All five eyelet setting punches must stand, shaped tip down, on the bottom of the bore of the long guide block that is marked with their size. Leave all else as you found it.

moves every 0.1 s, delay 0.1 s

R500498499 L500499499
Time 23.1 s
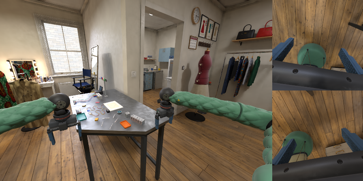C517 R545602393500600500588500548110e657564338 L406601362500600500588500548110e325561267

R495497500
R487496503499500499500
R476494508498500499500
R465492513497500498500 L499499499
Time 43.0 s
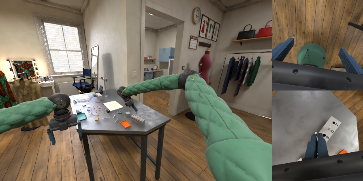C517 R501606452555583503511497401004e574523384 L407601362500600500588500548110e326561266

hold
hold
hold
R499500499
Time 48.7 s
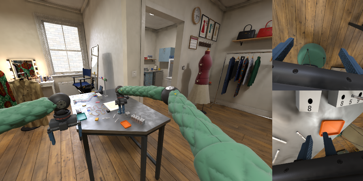C517 R466616455506588453588473460026e553552392 L407601362500600500588500548110e326561266

R480511503493492523500
R484511502495495517500
R490507501497498510500
R494503499499499505500
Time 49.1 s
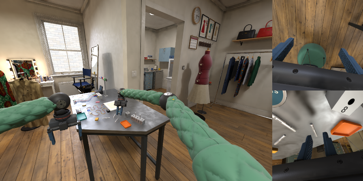C517 R458621457487582445596497472026e550560392 L407601362500600500588500548110e326561266

R497500499500500502500
hold
hold
hold
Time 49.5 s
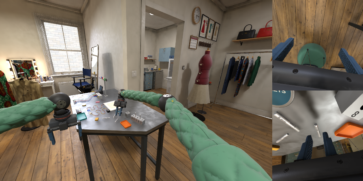C517 R457622457484582445596500472026e550561392 L407601362500600500588500548110e326561266

R499506495500501500496
R499512492501501500493
R499515492501501500500
R500512495
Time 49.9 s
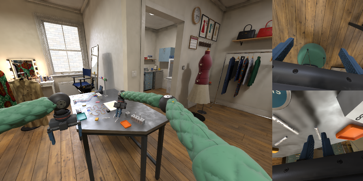C517 R457625456484582445596500472019e551562392 L407601362500600500588500548110e326561266

R499509496
R499504497
hold
R500499498
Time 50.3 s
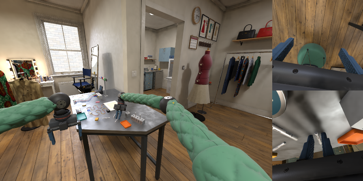C517 R456629455483582445596500471019e552564392 L407601362500600500588500548110e326561266

R500499498500500500481
hold
hold
hold
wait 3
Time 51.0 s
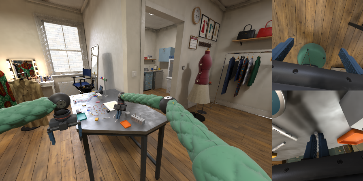C517 R456629455483582445596500471007e552564392 L407601362500600500588500548110e326561266

hold
R502493498502501494500
R504487499505504488500
R508477499508508481500
R515471500510513476500e487469499
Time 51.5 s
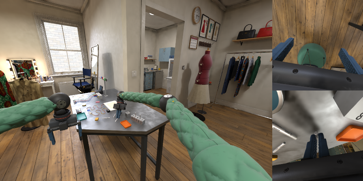C517 R458625455493587451593487465007e552558392 L407601362500600500588500548110e326561266

R522465501512517473500
R530463503513519472500
R538464505515520473500
R544466507517521475500
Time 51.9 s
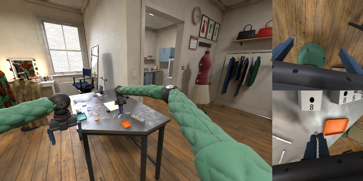C517 R470612456517592466570464438007e555542391 L407601362500600500588500548110e326561266

R547473507519520477500
R547481505520520478500
R542489502522521478500e506481495
R534496498523520480500e500483496
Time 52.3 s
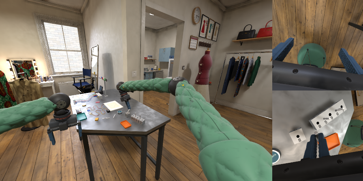C517 R488604459539591483536468413007e564530388 L407601362500600500588500548110e326561266

R523501494524517482500
R514503492523513484500
R508504492519509487500
R504503493515505490500
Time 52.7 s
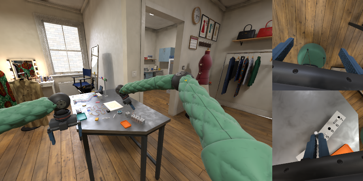C517 R496605457558582501513492401007e565524386 L407601362500600500588500548110e326561266

R502502495509502494500
R500500497504501497500
hold
hold
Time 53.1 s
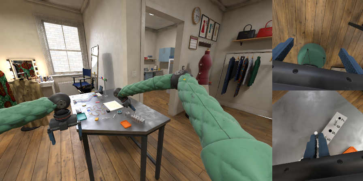C517 R496607456562578506510500401007e564523386 L407601362500600500588500548110e326561266

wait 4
R499497498
hold
hold
R500498499
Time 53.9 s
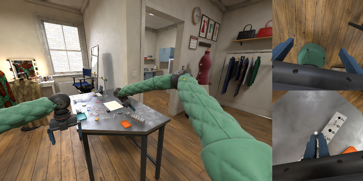C517 R496606456562578506510500401007e564523386 L407601362500600500588500548110e326561266

hold
R500500499501499499500
R500502500
R500502499
R500501499
R499500498
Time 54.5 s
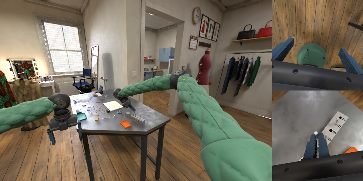C517 R496608456563577507511501401007e564523386 L407601362500600500588500548110e326561266

R499500499
hold
R500499499
R500499498500500498500
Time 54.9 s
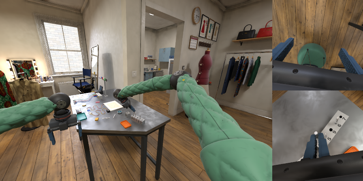C517 R496608456563577507511501401007e563524386 L407601362500600500588500548110e326561266

R500499498500500495500
R497499498501500492500
R495500498502500489500
R494500498502500487500
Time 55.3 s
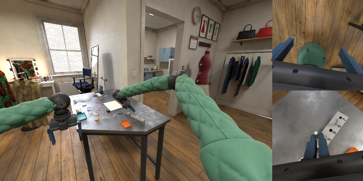C517 R495609456569572508511500401007e557524387 L407601362500600500588500548110e326561266

R494500498502500486500
R495500498502500488500
R496500498501500491500
hold
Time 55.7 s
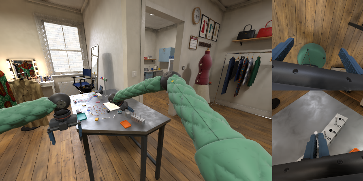C517 R494610456580559509511500401007e547525387 L407601362500600500588500548110e326561266

hold
hold
R500502499
R500506499
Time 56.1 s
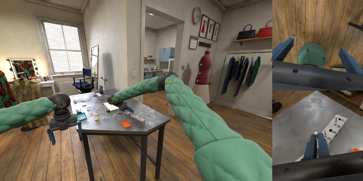C517 R493610456582557509511500401007e546525387 L407601362500600500588500548110e326561266

R500510499
R500510499
R500508499
R500504499501500500510
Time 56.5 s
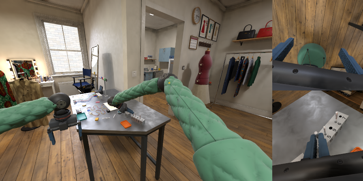C517 R493614456582557509511500401007e546528388 L407601362500600500588500548110e326561266

R500501499501500500507
hold
R500498498
hold
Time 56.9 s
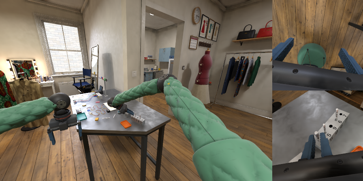C517 R493616456582557509511500401014e546528388 L407601362500600500588500548110e326561266

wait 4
R501498499
hold
R501498499
hold
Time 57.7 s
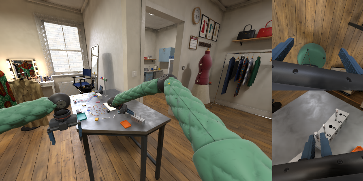C517 R493615456582557509511500401014e546528388 L407601362500600500588500548110e326561266

hold
R497495499497500504500
R493490499493500508500
R487486500488499511500
R481485502485498514500e490506501
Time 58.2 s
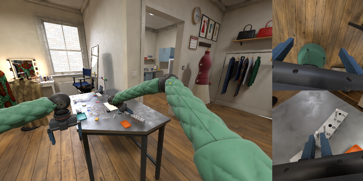C517 R491613456576565504512492401014e548528388 L407601362500600500588500548110e326561266

R475488505481494516500e484512503
R471491508478489516500
R468497510475484518500
R469500511474480519512
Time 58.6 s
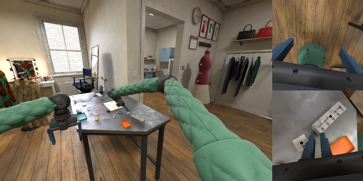C517 R479610460559580491530468410014e544531389 L407601362500600500588500548110e326561267

R470503511475478520500
R470505511477477521500
R471508512479475523500
R472509513481475524500
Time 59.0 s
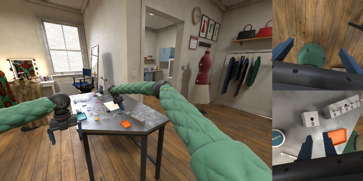C517 R467612465539590478567456440026e538541390 L407601362500600500588500548110e326561266

R472511513483474524500
R472512512485475525500
R474513512488477525500
R476513511490480525500
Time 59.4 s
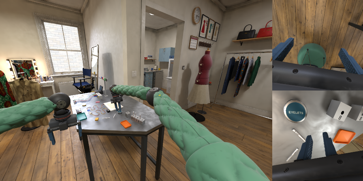C517 R455617471515593467594476476026e527552390 L407601362500600500588500548110e326561266

R480511508493486521500
R485509505495491516500
R491506501497495509500
R496503497499498504500
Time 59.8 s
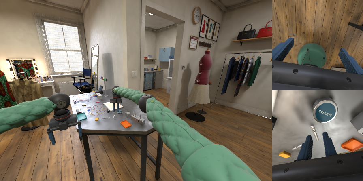C517 R448622475499592460600498492026e516561388 L407601361500600500588500548110e326561266

R500500495
hold
hold
hold
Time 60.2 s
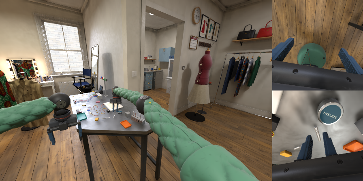C517 R448622475498592460600499493026e515561387 L407601361500600500588500548110e326561266

R500506492501501501496
R499513489501501501494
R501515489500501501500
R501512492
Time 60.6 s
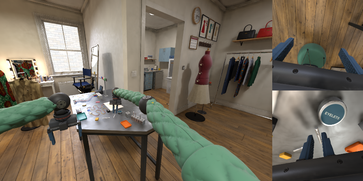C517 R447627473497592461600500492020e520562389 L407601362500600500588500548110e326561266

R501508494
R501505495
R502501496
hold
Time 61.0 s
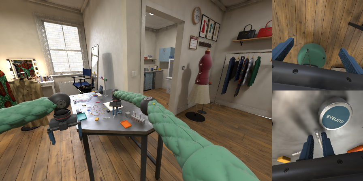C517 R447630473496592460600500492020e521564389 L407601362500600500588500548110e326561266

hold
R501499497500500500480
hold
hold
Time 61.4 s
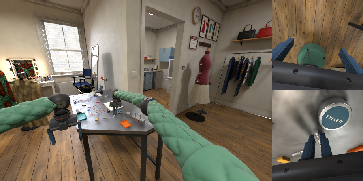C517 R447630473496592460600500491008e520564389 L407601362500600500588500548110e326561266

hold
hold
R502499496
hold
hold
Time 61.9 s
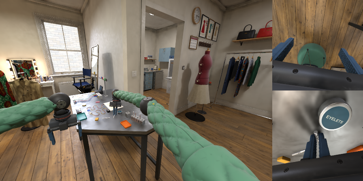C517 R447630473496592460600500492008e521564389 L407601362500600500588500548110e326561266

R501499497
hold
hold
R503493497504501496500
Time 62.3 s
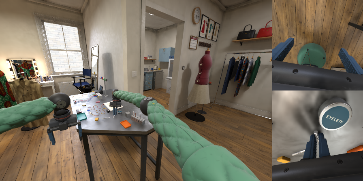C517 R447630473496592460600500492008e520564389 L407601362500600500588500548110e326561266

R506487496508503492500
R512479495512506487500e507478501
R518473493515509484500
R525467490517512483500
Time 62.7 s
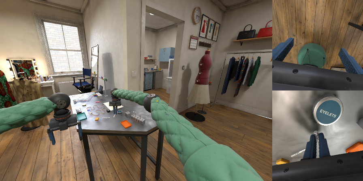C517 R450625471507596472598488485008e531552390 L407601361500600500588500548110e326561266

R532466486517514484500
R543465481517514486500
R553464477518514486500
R561466475520514487500
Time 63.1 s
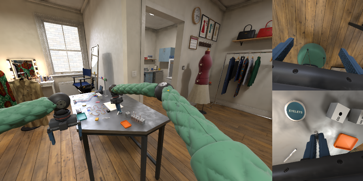C517 R465611465525596493589474462008e553535389 L407601362500600500588500548110e326561266

R563471474520514488500
R563481475521513489500
R562490476522513489500e543483488
R551500481522512490500e529489491
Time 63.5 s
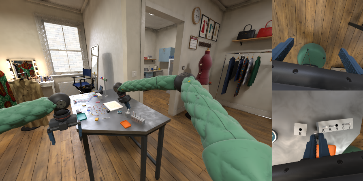C517 R490602456542590515575476438008e577523384 L407601362500600500588500548110e326561267

R539505485523512491500
R524509489523510492500
R514509492522507492500
R507507494519505493500
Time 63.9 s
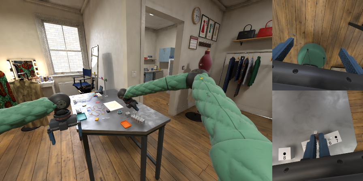C517 R504605450555576535562491422008e583521382 L407601362500600500588500548110e325561267

R503504495514503495500
R502502496509501497500
R501501497505500498500
hold
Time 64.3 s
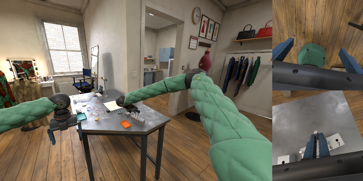C517 R506607449561564546559501419008e581521382 L407601362500600500588500548110e326561266

hold
hold
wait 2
R499497498
hold
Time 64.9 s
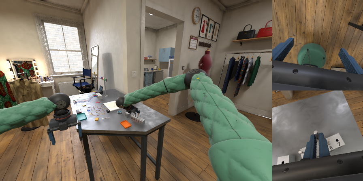C517 R506608449562564546559501419008e581521382 L407601362500600500588500548110e326561266

hold
R499498499
hold
hold
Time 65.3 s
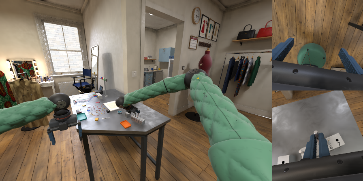C517 R505607449562564546559501419008e581521382 L407601362500600500588500548110e326561267

R500499499499500499500
R501501500
hold
R500501499500499500500
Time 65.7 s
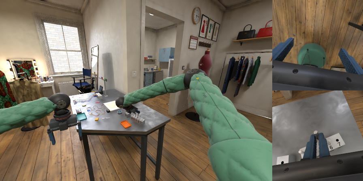C517 R506608449562564545559500419008e580521382 L407601362500600500588500548110e326561267

R499500498
R499500497
R499499498
hold
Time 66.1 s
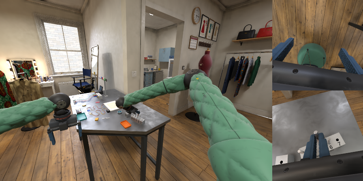C517 R505609449562564546560500420008e580522383 L407601362500600500588500548110e326561267

R500499499501500498500
R500499499503500496500
R498499498505500494500
R496499496507500491500
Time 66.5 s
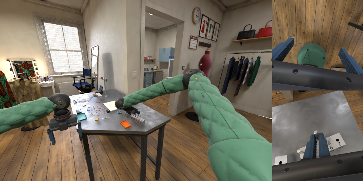C517 R505609449565559548560500420008e577521383 L407601362500600500588500548110e326561267

R495500496508500489500
R495500495508500489500
R496499496507500491500
R497499496506500493500
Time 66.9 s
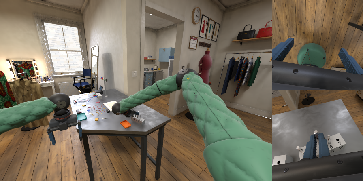C517 R504610448573544553559499420008e568521385 L407601362500600500588500548110e326561267

hold
hold
hold
R500502499
R500507499e489506503
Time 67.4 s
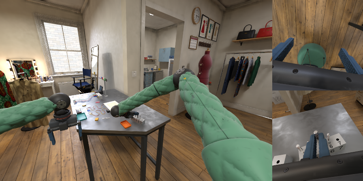C517 R503610447574540554559500420008e566521385 L407601362500600500588500548110e326561267

R500510499
R499509498
R500507498
R500504499500500500510
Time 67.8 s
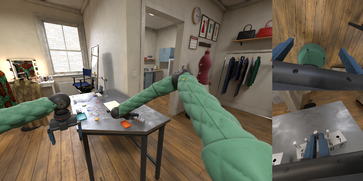C517 R503614447574540554559500419008e564522386 L407601362500600500588500548110e326561267

R500502499500500500507
hold
hold
hold
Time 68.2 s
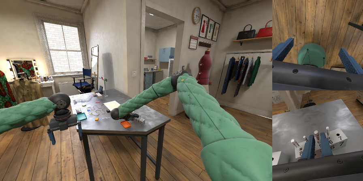C517 R503616448574540554559500419015e564523386 L407601362500600500588500548110e326561267

hold
R496495496498499504500
R492492494496498509500
R487488492494497514500
R482487492493497518500
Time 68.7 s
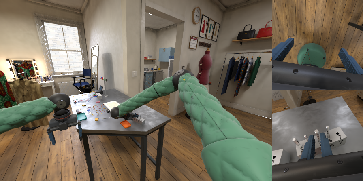C517 R501614446569548554561501421015e569522385 L407601362500600500588500548110e326561266

R475487493493498520500
R472490495494499520500
R470493498494500521500
R470495500494501522511
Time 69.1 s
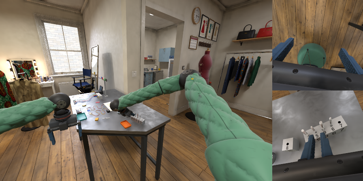C517 R491610444552569550561511422015e576523384 L407601362500600500588500548110e326561267

R470496502494502522500
R471498503494503521500
R471500504493503521500e499514504
R470501505492503521500
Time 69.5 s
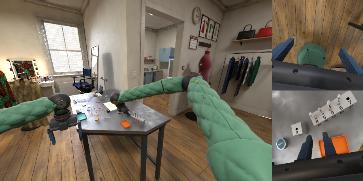C517 R478609445529586542553522418026e579528385 L407601362500600500588500548110e326561267

R470502506492503521500
R472503507492503521500
R472504508491503521500
R472505509490504520500
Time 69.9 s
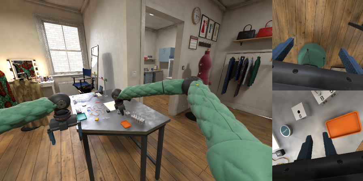C517 R467611449504595531542526413026e581535386 L407601362500600500588500548110e326561267

R471506508489504520500
R472507508489504520500
R473507509488503519500
R473507510488503519500
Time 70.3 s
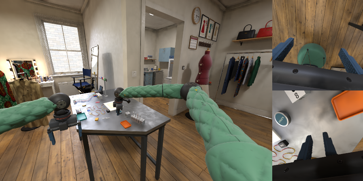C517 R455614453478596516530522407026e580544388 L407601362500600500588500548110e326561266

R472508510487504519500e482531507
R473509509487504518500
R473509509487502517500
R474509509487501517500
